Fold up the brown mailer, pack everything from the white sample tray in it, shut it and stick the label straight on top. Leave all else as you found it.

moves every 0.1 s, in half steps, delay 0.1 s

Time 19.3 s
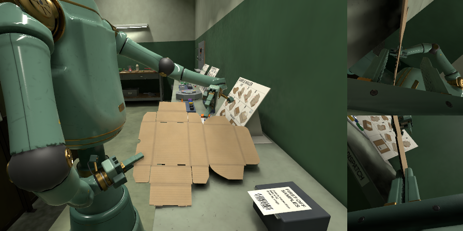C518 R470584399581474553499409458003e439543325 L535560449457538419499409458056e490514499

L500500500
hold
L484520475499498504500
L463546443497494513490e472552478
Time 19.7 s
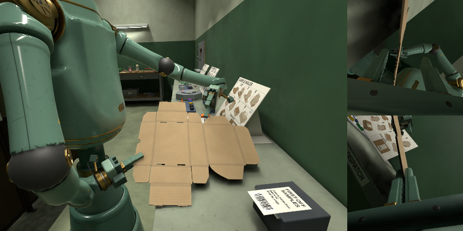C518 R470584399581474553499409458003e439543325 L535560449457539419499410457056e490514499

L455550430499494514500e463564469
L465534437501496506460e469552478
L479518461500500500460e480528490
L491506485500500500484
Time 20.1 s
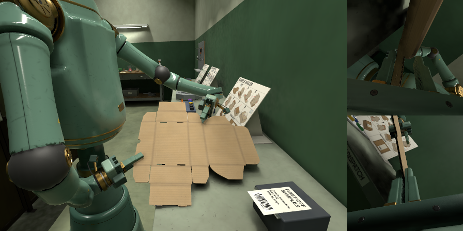C518 R470584399581474553499409458003e439543325 L527568436456535417507409458016e484524494

hold
hold
R503498502498496506500 L500504497498502493500
R506500502496492515500 L502508497495508484500
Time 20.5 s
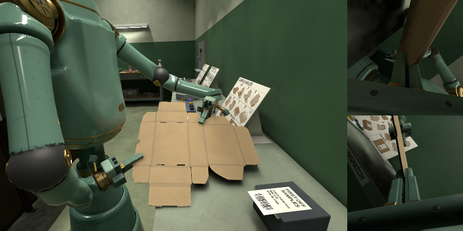C518 R470584399581474553499409458003e439543325 L526569434456535417507409458002e483525494

R514502501494486528500e542468469 L507510498490512470500
R517504501492482537500e553456460 L508514499488514460500
R520506500491482541500 L507514498487516455500
R519506502489482544500e538448454 L504516498487516452500
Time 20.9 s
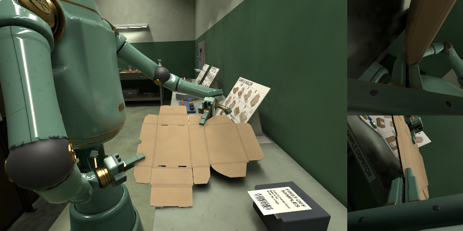C518 R472585399579496562523409465003e448535316 L528571434457539418482408466002e484525491

R520504503489484544500e524448450 L502516501487516452500
R522504504490486545500e521450456 L500516503485516451500
R524506506490486545500e528450466 L498516503485514451500
R524506506490488545500e525454474 L498518503485514453500
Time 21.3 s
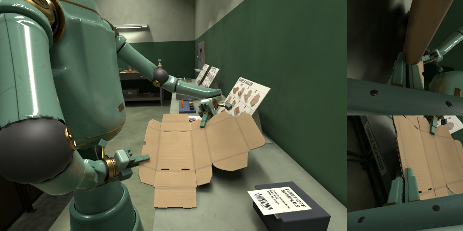C518 R475586399569523569551418475003e452526309 L529574435462544419451416477002e482527493

R524506508490490545500e527456481 L496520505485512453500
R524508508490490545500 L494520505487512452500
R525510510489492547500 L492520507487510452500
R525510510489492547500 L489522507487510452500
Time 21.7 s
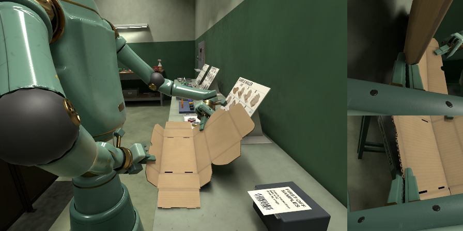C518 R480588400549552570580442487003e461514305 L529579436473548416421440491002e474534497

R527510508490492545500 L488526509485508451500
R525512510489494544500 L488528509485508453500
R527514511487496546500 L488528509485506453500
R527516511487496546500 L488530509487506452500
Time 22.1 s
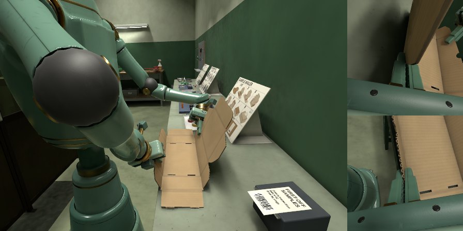C518 R485591401528568568595468494003e473506309 L527583438485547413406466499002e467538499

R524514508489496540500 L489528507487504457500
R519512507491498531500 L491522505493504467500
R512506504495498519500 L493516502497502480500
R506504502 L498508499502502491500
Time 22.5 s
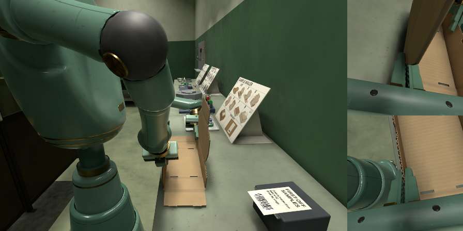C518 R490594402505578562600497496003e487495323 L526589441496540409400496502002e459543498

L498508499
hold
R502500501500500500500
hold
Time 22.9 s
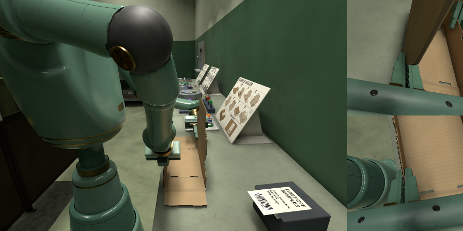C518 R490594402503579562600499496003e488494324 L525589441497540408400499503002e459543498

hold
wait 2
R500500500500500500500
hold
hold
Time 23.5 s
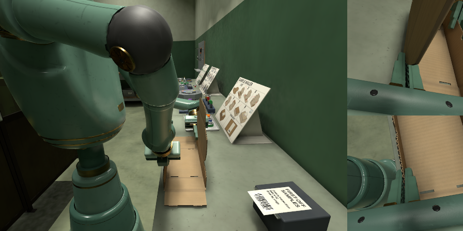C518 R490594402504579562600499496003e488494324 L525589441497540408400499503002e459543498

hold
R502500501499500502527
hold
hold
hold
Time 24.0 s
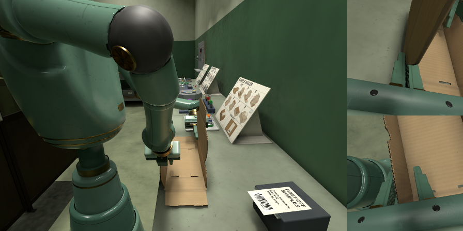C518 R490594402503579561600499496030e488494324 L525589441497540408400499503002e459543498

R507496501492500497500
R525486504474506485500e537452557
R538480507457510474500e547440589
R541484506446512471503e542448606
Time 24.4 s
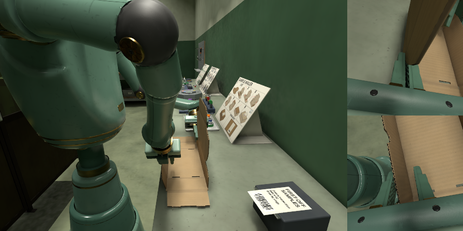C518 R493592403511585551599491494030e494486334 L526589440498540408400500502002e459543498

R541494506446512471500e531472607
R540504511452512471500e517506602
R539514512461510475500e507528573
R534524508478506486500e496542528
